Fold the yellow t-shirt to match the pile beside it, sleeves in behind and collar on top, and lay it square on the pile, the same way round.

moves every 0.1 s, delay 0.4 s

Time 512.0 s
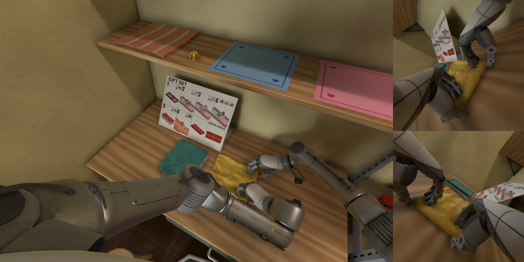C549 R573696355477597501408478533029t515528634i525574636m507574635r489574631e615614271 L558696327485598512551518416029t515472634i525426635m507426635r489426631e497617301 E516549

R496499501t501504500i500493499m500495500r500495500 L497499502i500504500m500505500r500505500
R496499500t501505500i500493499m500495500r500495500 L497499503t501496500i500504500m500505500r500506500
R496499500i500493500m500495500r500495500 L497499503t501496500i500504500m500505500r500506500
R496500501t501506500m500495500r500495500 L497499502t501496500i500504500m500505500r500506500
R496500501t501506500i500494500m500495500r500495500 L497500502t501495500i500504500m500505500r500506500
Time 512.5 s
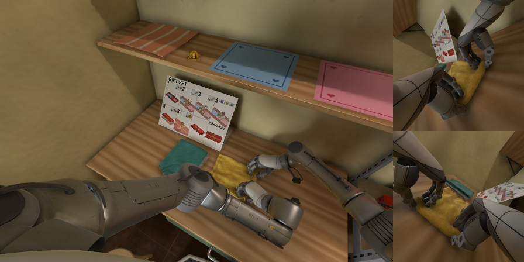C549 R571696355477597501408478533018t515532634i525565636m507567635r489566631e615614272 L557696328485598512551518416016t516466634i525433635m507433635r489434632e496617302 E516549

R497500500t501506500i500493499m500495500r500495500 Lt501495500i500504500m500506500r500506500
Rt501507500i499493499m500494500r500495500 Lt501494499i500504500m500506499r500506500
Rt501503499i499494498m500494499r500495500 Lt500497499i500505500m500507499r500505500
Rt501505499i499496499m500498499r500495500 Li500505500m500503499
Rt503520494i498491497m499494497 Li500506499r500502499
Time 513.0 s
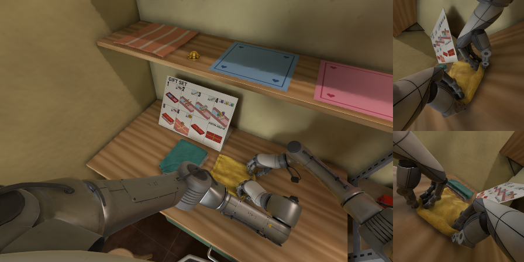C549 R569695356477597501408478533007t516536635i526558636m507561636r489559631e614614273 L556696330485598512551518416007t516463635i525439635m507439636r489443632e495617303 E516549

Rt504534487i496486493m499491495 Li500507498
Rt506543480i494480490m499488494 Lt501490497i499505498m499505498
Rt506541480 L499500499t503476492i497511495m499509496
Rt505541481 Lt504465485i495517492m499512494
Rt505540481 Lt505462482i495519490m499513493
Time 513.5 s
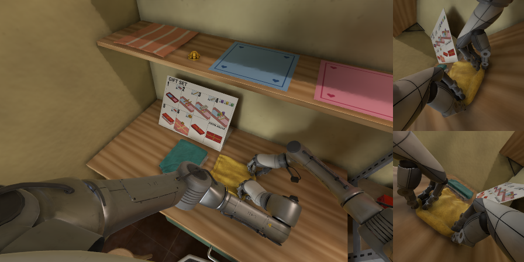C549 R569695356477597501408478533003t516536636i525553635m507558636r489552632e614614273 L556695330485598512551518416005t516464635i526443636m507442636r489448632e495617303 E516549

Rt505540481 Lt505463483i495519491
Rt505540481 Lt505463483
R498497499t505540481 L497497499t505463483i495520491
R498492500500499500500t505540481e502494504 L496492500499499498500t505463483m500513494e496496509
R497487501500499501500t505539481 L495487501498499497500t505463482
R496484502t505539481m498488494 L494484502498500497500t505463482m499514493e489493518
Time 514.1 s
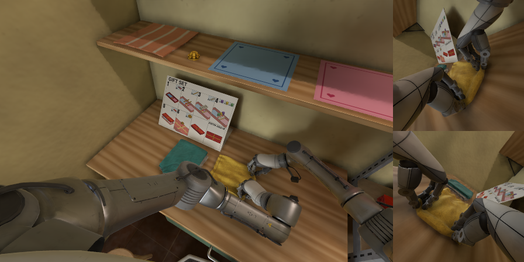C549 R569695356477597501408478533000t517539635i526553636m507557635r489552632e614614272 L556695330485598512551518416001t517461635i526444635m506443636r489448632e495617303 E516549

R494483501501500502500t505539481 L494483502498500497500t505463482i494520491e490489522
R494481501t505539481 L493482502498500496500t505463482e489488523
R494481501501501502500t505539481 L492481503497501496500t505463482
R493480502501501502500t505539481 L491480503497501495500t505464482i495522489m500514493
R491480502501501502500t505539481 L489480504496501495500t505464482
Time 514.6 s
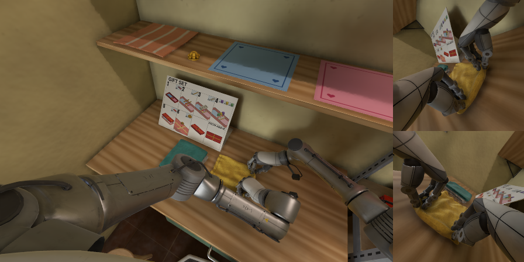C549 R568690356476597501408477532000t517540635i526554636m506557635r489551632e616612272 L554690330489599510552514416000t517460635i526445636m507443636r489448631e491616308 E516549

R490479503502501503500t505539481 L487480505496501495500t505464482
R489479503502502503500t505539481 L486479506496501494500t505464482i494521490
R488478503502502503500t505539481 L485479506496502494500t505464482e474492518
R488478504501502503500t505539481 L484479506496503494500t505464482e473490518
R487478504501503502500t505539481 L483479506497503495500t505464482e473490516
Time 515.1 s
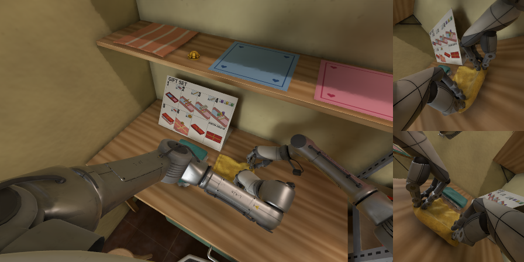C549 R565680358473596503410473533000t517540635i526554636m505556635r489551632e620610271 L551680332498600505552505415000t517459634i526445636m508443636r489449631e481612319 E516549

R486478504501503502500t505539481 L482479506497503495500t505464482e472491515
R485478503502503502500t505539481 L481479506497503495500t505464482
R485479503502504502500t505539481 L480479507496504495500t505464482
R484479502501505501500t505539481 L479479507496505496500t505464482
R487484501501504501500t505539481e502496502 L484484505497504497500t505463482
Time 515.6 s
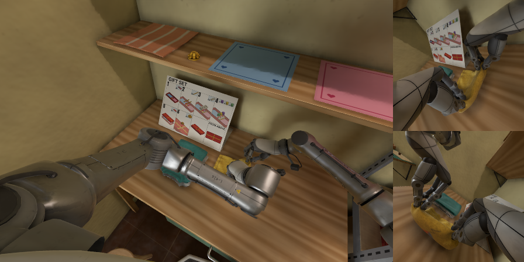C549 R559670360469595507412468536000t517540635i526554636m505556635r489551632e622609269 L543670335509600499548495412000t517459634i526446636m508443636r489449631e467608327 E516549

Rt505539481 L492492502t505463482m497514493
Rt505539481 Lt505463482
R500499499t505539481 Lt505464482
Rt505539481 Lt505464482
Rt505539481 Lt505464482
